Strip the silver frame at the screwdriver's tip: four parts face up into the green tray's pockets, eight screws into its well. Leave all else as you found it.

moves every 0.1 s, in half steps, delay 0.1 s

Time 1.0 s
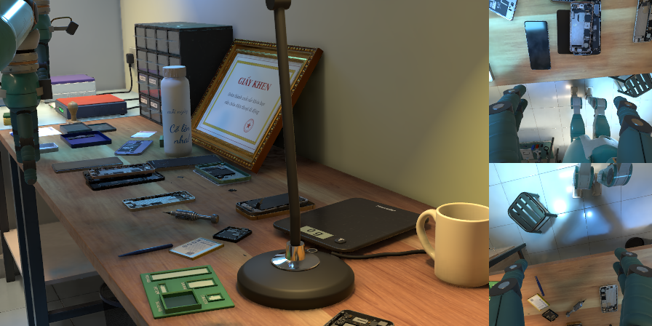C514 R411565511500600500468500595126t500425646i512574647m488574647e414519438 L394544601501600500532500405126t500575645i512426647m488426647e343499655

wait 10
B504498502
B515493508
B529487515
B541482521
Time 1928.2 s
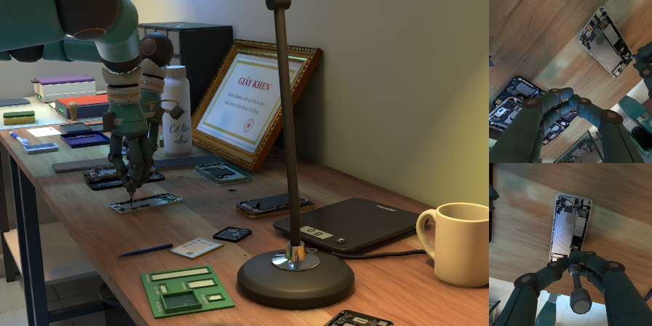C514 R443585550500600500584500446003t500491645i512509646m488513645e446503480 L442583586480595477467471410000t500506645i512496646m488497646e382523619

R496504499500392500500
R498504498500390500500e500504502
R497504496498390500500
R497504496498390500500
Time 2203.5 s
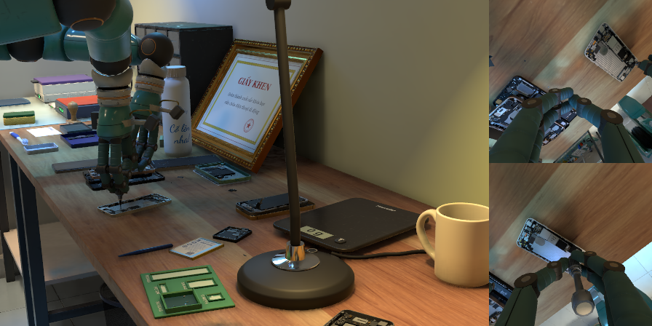C514 R440585547500600500474500403003t500491645i512509646m488513645e446500477 L442583586480595477467471410000t500506645i512496646m488497646e382523619

R500498500
R500496500
R500492500t500515493i500495498m500481491
R500488500t500514494i500496499m500482492
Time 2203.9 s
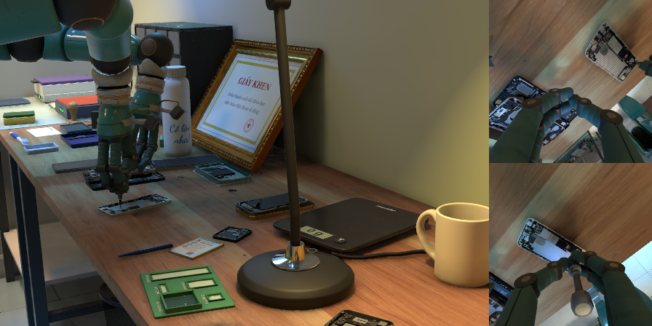C514 R440584547500600500474500403003t500490645i512509646m488513645e446499477 L443583586480595477467471410000t500506645i512496646m488497646e382523619

R500486500500508500500
R500492498500542500500
R499498496500580500500e498490500
R501500496500600500500
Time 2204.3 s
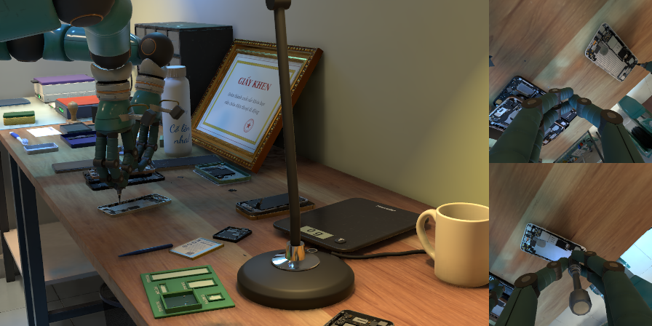C514 R440582546500600500447500415004t500490645i512509646m488513646e446498477 L443583586480595477467471410000t500506645i512496646m488497646e382523619

R500498498500604500500t500517491i500494497m500480490
R500500498500602500500t500519490i500492497m500479490e498490502
R498500498502602500500t500521489i500490496m500477489
R498500498502604500500e498490500
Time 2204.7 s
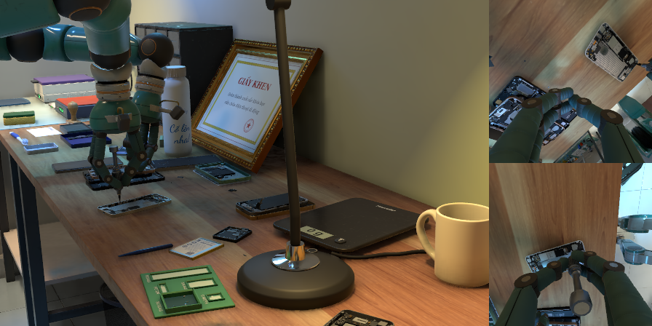C514 R440582546500600500406500466003t500490645i512509646m488513645e445496477 L443583586480595477467471410000t500506645i512496646m488497646e382523619

R497500496500604500500
R498500498500602500500e494486503
R496500501500602500500
R496498501500602500500
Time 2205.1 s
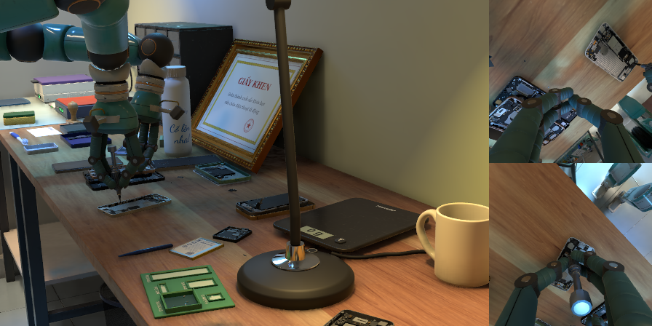C514 R439583545500600499412500548003t500490645i512509646m488513645e444494478 L442583586480595477467471410000t500506645i512496646m488497646e382523619

R496498501502604500500e496488503
R498502500502604502500
R498500502500602502500e495486509
R498500502500604500500
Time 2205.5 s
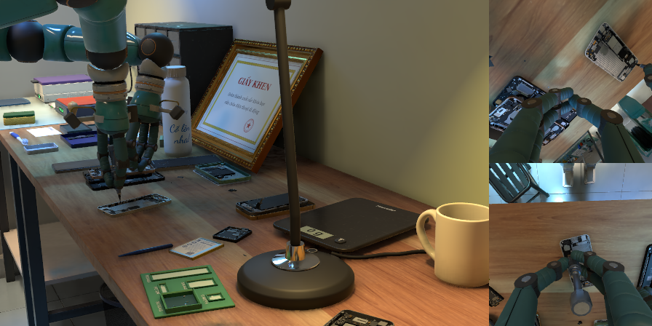C514 R438582546500600500461500592003t500490645i512509646m488513645e444492478 L442583586480595477467471410000t500506645i512496646m488497646e382523619

R497498505500596500500
R498502500500560500500
R502500500500524500500
Rt500519490i500493497m500479490
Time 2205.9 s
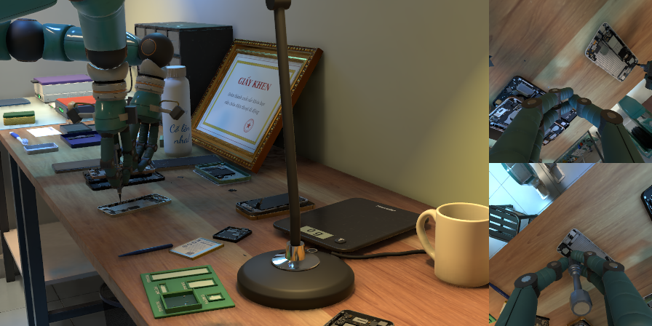C514 R438582546500600500515501599003t500490645i512509646m488513645e443490480 L443583586480595477467471410000t500506645i512496646m488497646e382523619

R500500500t500514493i500496498m500482492
hold
hold
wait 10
R498500502500544500500e495488507
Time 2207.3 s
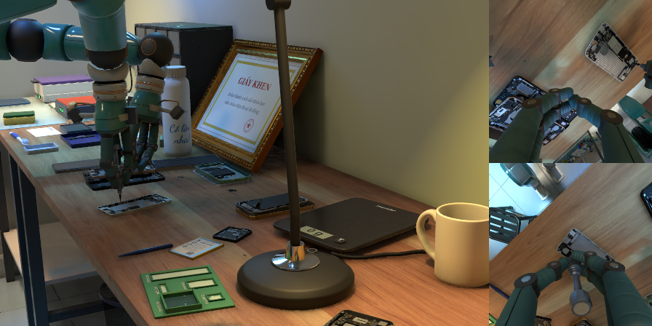C514 R438582546500600499516501599004t500490645i512509646m488513646e443490480 L443583586480595477467471410000t500506645i512496646m488497646e382523619

R498500502502586500500
R499498504502604500500t500516492i500494498
R501498504500606500500t500518491i500493497m500480490e492480511
R503500504500606500500t500520489i500491496m500478489
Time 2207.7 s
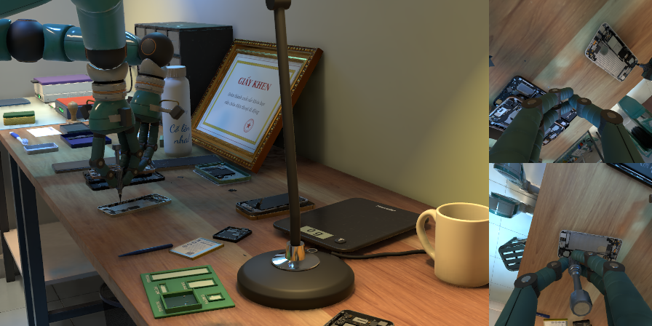C514 R438582547500600500576501565004t500490645i512509646m488513646e442487482 L443583586480595477467471410000t500506645i512496646m488497646e382523619

R503500504500606500500t500521489i500490496
R502500502502606500500e492484511
R503498504502606500500m500477489
R502498502500606500500
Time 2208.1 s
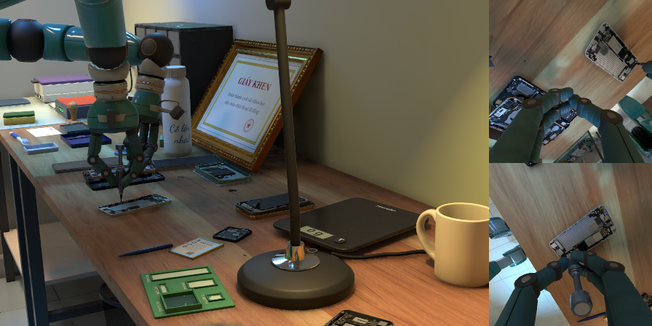C514 R438582547500600500600500493003t500491645i512509646m488513646e440484484 L443583586480595477467471410000t500506645i512496646m488497646e382523619

R504500501500606500500e490482512
R504500501502606500500
R504500501502600500500
R502504498500564500500e493490509
